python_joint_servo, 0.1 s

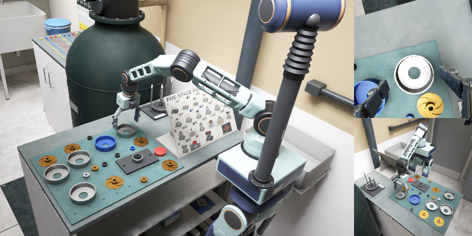R joints -37 62 -30 68 32 49 2, 656 225 73, 15 1 -99, 3 -100 0, 114. Torso joints 447. Base. Camera -464 913 974, 62 -57 -55, -64 -77 8
arm.servo_j([-0.646, 1.087, -0.529, 1.188, 0.555, 0.859, 0.032])
arm.gripper.move(0.114)
torso.move(0.447)
base.move(0.000, 0.000, 0.000)

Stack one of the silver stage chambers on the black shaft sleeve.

arm.servo_j([-0.643, 1.096, -0.523, 1.188, 0.558, 0.849, 0.029])
